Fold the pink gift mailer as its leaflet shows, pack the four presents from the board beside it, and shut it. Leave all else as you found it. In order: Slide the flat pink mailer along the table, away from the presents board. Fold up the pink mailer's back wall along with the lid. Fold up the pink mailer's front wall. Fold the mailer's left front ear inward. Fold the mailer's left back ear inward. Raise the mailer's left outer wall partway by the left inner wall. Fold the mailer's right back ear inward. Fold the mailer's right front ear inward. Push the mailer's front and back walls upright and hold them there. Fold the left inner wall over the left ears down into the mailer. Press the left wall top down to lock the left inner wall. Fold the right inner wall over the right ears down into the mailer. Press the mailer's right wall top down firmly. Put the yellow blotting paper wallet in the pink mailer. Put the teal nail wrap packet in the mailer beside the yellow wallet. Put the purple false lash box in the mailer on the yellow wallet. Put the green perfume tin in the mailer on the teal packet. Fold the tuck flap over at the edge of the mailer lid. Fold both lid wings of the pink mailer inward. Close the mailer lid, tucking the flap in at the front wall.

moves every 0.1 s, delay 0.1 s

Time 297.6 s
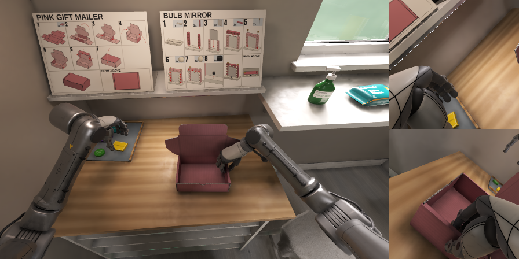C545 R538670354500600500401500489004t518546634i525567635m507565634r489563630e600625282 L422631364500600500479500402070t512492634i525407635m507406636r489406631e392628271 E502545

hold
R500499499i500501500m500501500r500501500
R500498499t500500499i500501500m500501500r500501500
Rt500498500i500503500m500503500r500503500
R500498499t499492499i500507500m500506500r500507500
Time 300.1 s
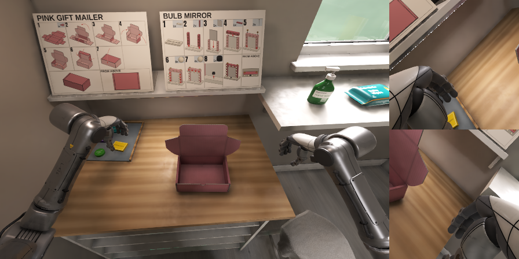C545 R592638348500600500469500595036t514525634i525577635m507577635r489577632e618628249 L422631365500600500479500402070t512492634i525407635m507406636r489406631e392629271 E502545

R500503498e500504501 L500502498e500503501
R500509498e500510501 L500509499e500510501
R500517499e500517502 L500517499e501517502
R500523500e499522501 L500523500e501522500
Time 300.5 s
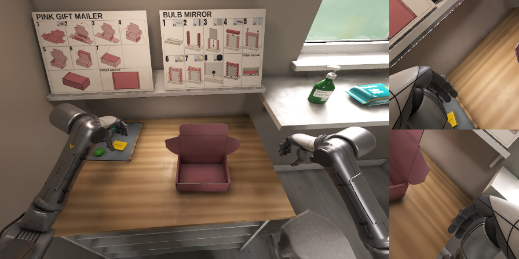C545 R592638347500600500469500595036t514525634i525577635m507577635r489577632e618628248 L422631365500600500479500402070t512492634i525407635m507406636r489406631e392629271 E502545

R500526500e498524500 L500526499e501523499
R500524499e498523500 L500524499e501523499
R500521498e500521501 L500521499e501522501
R500521499e500521501 L500521499e501522501
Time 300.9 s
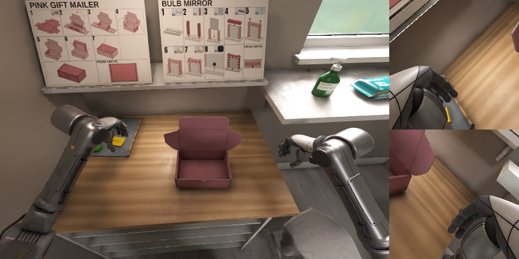C545 R593640348500600500469500595036t514525634i525577635m507577635r489577632e617629248 L422633365500600500479500402070t512492634i525407635m507406636r489406631e392629270 E502545

R499520499e500521502 L500520499e500521501
R499520499e499521502 L500520499e500521501
R500519499e500521502 L499519499e500520502
R500520499e500521502 L499520499e500521502
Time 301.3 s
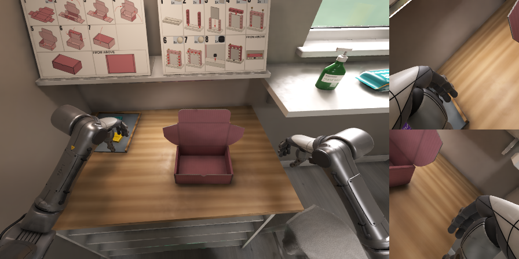C545 R592640347500600500469500595036t514525634i525577635m507577635r489577632e617629248 L422633365500600500479500402070t512492634i525407635m507406636r489406631e392629271 E502545

R500518499e501521503 L500518499e500521503
R500514499e501519504 L500513499e500519505
L500506499e500510504
hold
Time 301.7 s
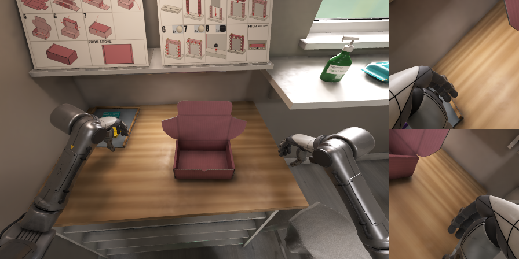C545 R592638347500600500469500595036t514525634i525577635m507577635r489577632e618628248 L422631365500600500479500402070t512492634i525407635m507406636r489406631e392629271 E502545

hold
hold
hold
L483499514
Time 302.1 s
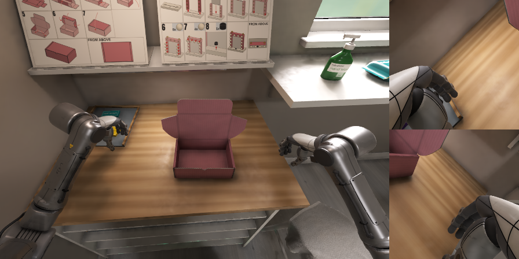C545 R593638347500600500469500595036t514525634i525577635m507577635r489577632e618628249 L422631365500600500479500402070t512492634i525407635m507406636r489406631e392628272 E502545

L465498528
L456498534
L456498534501501500500
L456496534
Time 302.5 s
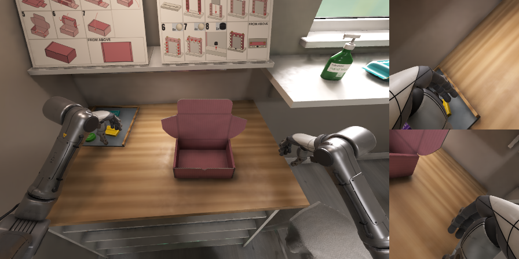C545 R593638347500600500469500595036t514525634i525577635m507577635r489577632e618628249 L411631374500600499478499402070t512492634i525407635m507406636r489406631e388623276 E502545

L460496531
L474497519
L490498507
hold
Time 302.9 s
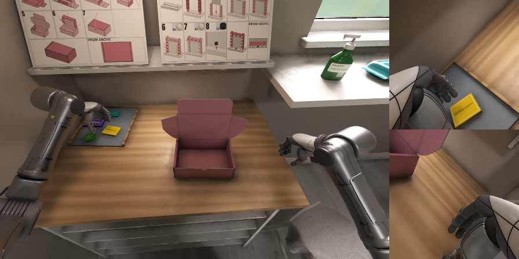C545 R593638347500600500469500595036t514525634i525577635m507577635r489577632e618628248 L396630386500600499478499403069t512492634i525407635m507406636r489406631e384616283 E502545

hold
L500499499500500500500
hold
L502507507
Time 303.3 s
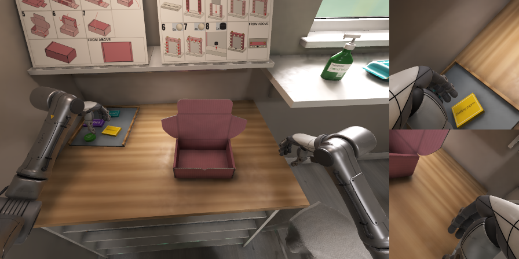C545 R593638347500600500469500595036t514525634i525577635m507577635r489577632e618628248 L395630386500600500478500403069t512492634i525407635m507406636r489406631e384616283 E502545

L506521521
L508531526
L506534520
L503530511
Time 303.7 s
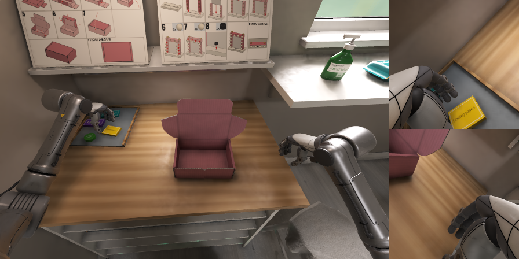C545 R593638347500600500469500595036t514525634i525577635m507577635r489577632e618628248 L397638393500600499478499403069t512492634i525407635m507406636r489406631e388616287 E502545

L501522503
L500513499
L500506499
L500501499
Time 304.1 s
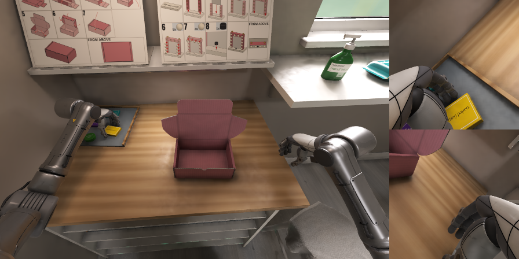C545 R593638347500600500469500595036t514525634i525577635m507577635r489577632e618628248 L398647396500600500478500403069t512492634i525407635m507406636r489406631e391618288 E502545

hold
hold
Lt500498500i500504500m500504500r500504500
Lt501497500i500505500m500505500r500505500
Li500505500r500505500
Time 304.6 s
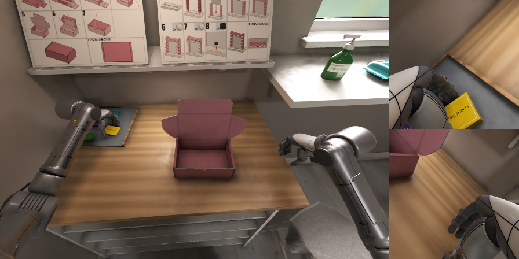C545 R593638347500600500469500595036t514525634i525577635m507577635r489577632e618628248 L398648396500600500478500403067t512491634i525408635m507407635r489408631e391618288 E502545

Lt501497500i500505500m500505500r500505500
Lt501497500i500505500m500505500r500505500
Lt501496500i500505500m500505500r500505500
Lt501496500i500505500m500505500r500505500
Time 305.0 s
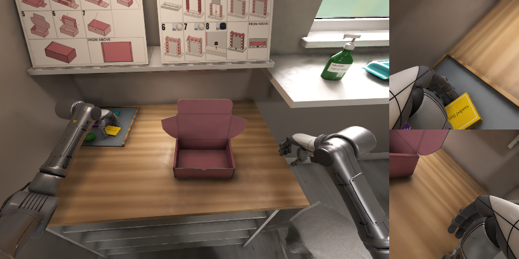C545 R593638347500600500469500595036t514525634i525577635m507577635r489577632e618628248 L398648396500600500478500403058t512488634i525415635m507412636r489414631e391618288 E502545

Lt501496500i500505500m500505500r500505500
Lt500501500i500501500m500505500r500505500
Li500499500m500505500r500499500
Lm500505500r500499500
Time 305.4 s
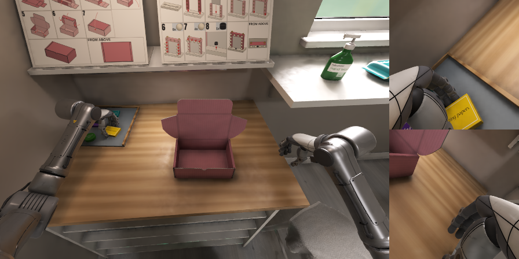C545 R593638347500600500469500595036t514525634i525577635m507577635r489577632e618628248 L398648396500600500478500403054t512487634i525418636m507417636r489418631e391618288 E502545

Lt500499500m500506500
Lt500495500i500502500m500501500r500501500
Lt501490499i500505499m500501499
Lt501486499i499507499m500502499r500502500
Lt501487499m500504499
L500494499t501487499i499507499m500506499
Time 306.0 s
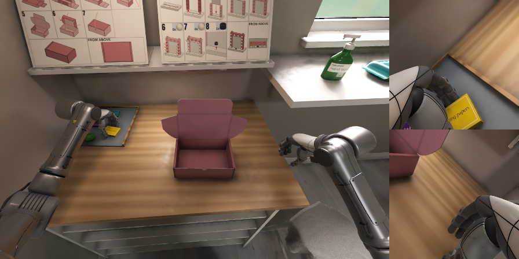C545 R593638347500600500469500595036t514525634i525577635m507577635r489577632e618628248 L398648396500600500478500403051t513485634i525419635m507418635r489418631e391618288 E502545

L500485499t500488499r500502500
L500477500t500488499
L500475499t500488499
L500480499t500488499r500502499
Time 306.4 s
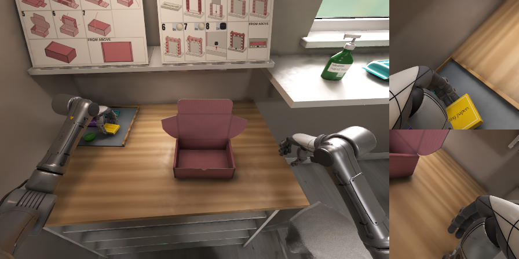C545 R593638347500600500469500595036t514525634i525577635m507577635r489577632e618628248 L398642396500600500478500403050t513485634i525419635m507419636r489418632e390617288 E502545

L500489499t500487499
Lt500487499
Lt500487498r500501500
Lt500487498
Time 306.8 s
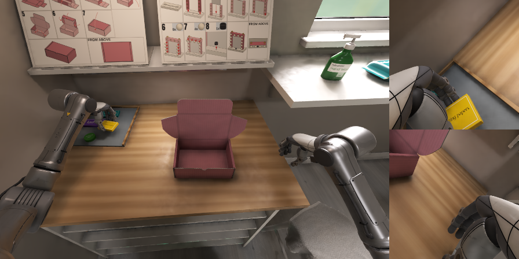C545 R593638347500600500469500595036t514525634i525577635m507577635r489577632e618628248 L398638396500600500478500403050t513486634i525419635m507419635r489419631e389615289 E502545

L510492491501500500500t500487498
L527480475502499500500t500487499
L541473462503497500500t500487499e509520483
L547474457502497500500t500487499
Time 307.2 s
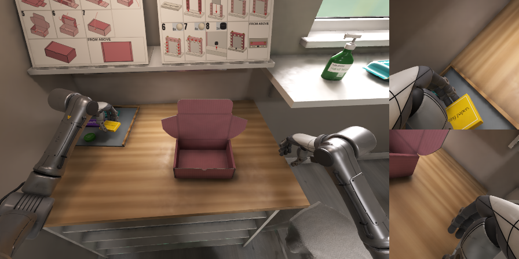C545 R593638347500600500469500595036t514525634i525577635m507577635r489577632e618628248 L405633390500600502479502402050t513485634i525419635m507419635r489419631e390617286 E502545

L551481457502497500500t500487499
R500500500 L552488458502497499500t500487499
L553494458502497499500t500487499
L554497457502498499500t500487499
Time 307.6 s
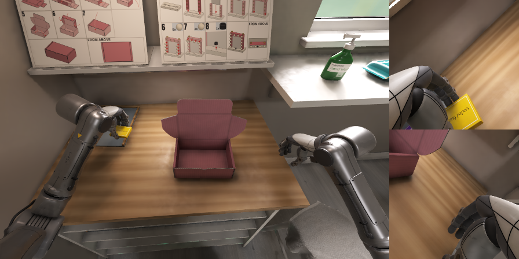C545 R592638347500600500469500595036t514525634i525577635m507577635r489577632e618628248 L426626373500600507484507402050t513485634i525419635m507419635r489419631e395627279 E502545

L554498456502498500500t500487499
L554498457502497500500t499487498
L556498461501497499500t499487498
L559499467501497499500t499487498
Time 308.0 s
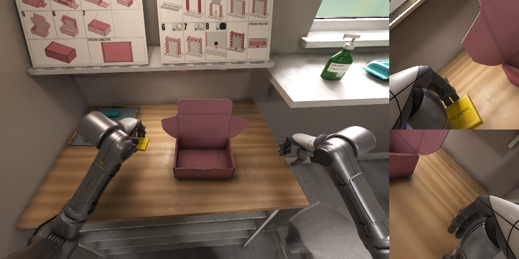C545 R592638348500600500469500595036t514525634i525577635m507577635r489577632e618628249 L448625355500599511488511401050t513485634i525419635m507419635r489419631e406635273 E502545

L563499477501498499500t499487499
L566499488500498499500t499487499
L567499496500497500500t499487499e542496526
L567499501500497500500t499487499i500506500e531487535
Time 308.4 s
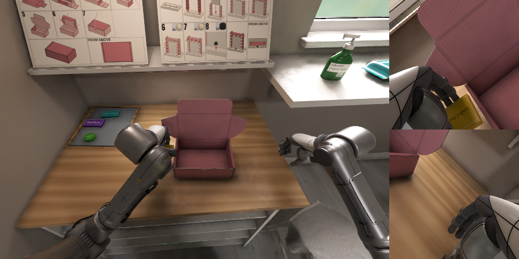C545 R592638348500600500469500595036t514525634i525577635m507577635r489577632e617628249 L475625348500599512492512401050t513485634i525419635m507419635r489419631e423640275 E502545

L566499503500498499500t499487499e521479543
L566499504499498498500t499487498e529479540
L565501504499497499500t499487498i500506499e542484527
L565503504499497499500t499487498e551488515
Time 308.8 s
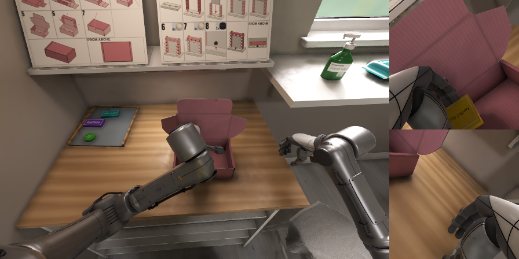C545 R592638347500600500469500595036t514525634i525577635m507577635r489577632e618628249 L503625349499599512497512401050t513485634i525419636m507419636r489419631e436632291 E502545

L552513503498498499500t499487499e540494504
L532530503495499499500t499487499e520502495
L513542504493500499500t499487499e504507489
L502547504492500498500t499487498e496509487
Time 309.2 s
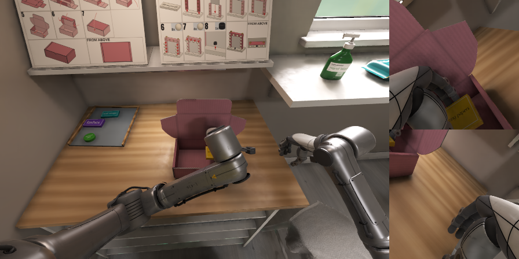C545 R592638348500600500469500595036t514525634i525577635m507577635r489577632e617628249 L522634351499600507500507400050t513486634i525420636m507419636r489419631e452630294 E502545

L498541502494500499500t499487498
L498529500t499487498
L498515499t499487499
L498506499500500499500t499487499
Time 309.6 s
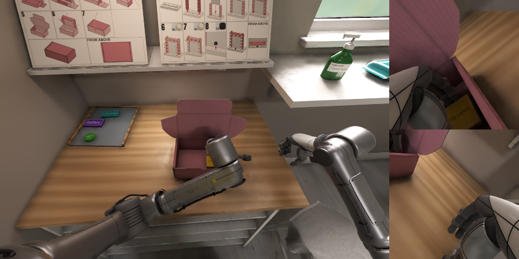C545 R592638347500600500469500595036t514525634i525577635m507577635r489577632e617628249 L522649351499600500500500400050t513486634i525420636m507419636r489419631e451633289 E502545

Lt499487499
Lt499487498
Lt499487498
Lt499493500i500503500m500502500r500501500
Lt500500501i500499500m500500501r500499500
L498501499t500501500m500499500
Li500499500
Lt500500499i500499500m500498500r500499500
Lt500501500i500498500m500498500r500498500
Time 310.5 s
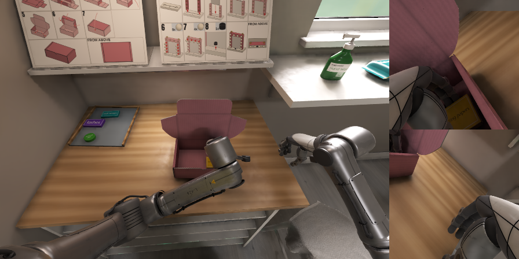C545 R592638348500600500469500595036t514525634i525577635m507577635r489577632e617628249 L522649352500600500500500400054t512488634i525418635m507418635r489418631e450633289 E502545

Lt499504500i500494500m500493500r500494500
Lt499507500i500487500m500487500r500490500
L499501500t499508500i499482500m500482500r500488500
Lt499509500i499479499m499480499r500488500
Lt498509500i499480498m499479499r500489500
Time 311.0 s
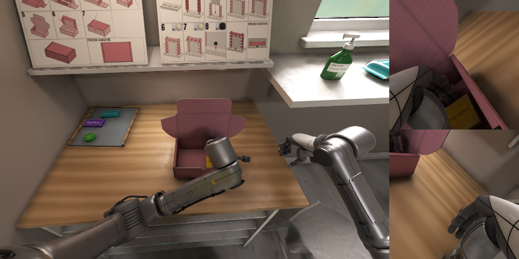C545 R592638348500600500469500595036t514525634i525577635m507577635r489577632e617628249 L522649352500600500500500400071t511494634i525408636m507408635r489408631e450634289 E502545

Lt498510500m499479498r500489500
Lt498510499i500495500m500481498r500490500
Lt499510498i500500501m500485498r500491500
Lt498512497
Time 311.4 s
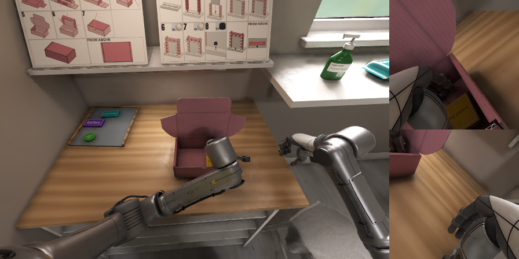C545 R592638348500600500469500595036t514525634i525577635m507577635r489577632e617628249 L522649352500600500500500400098t510502635i524388634m506387634r489394631e450633289 E502545

Lt499508498i500498500m500497500
Lt499507499i500501501m501500500
Lt499501500i500504502m500502500
Lt499495501i500508502m500504500
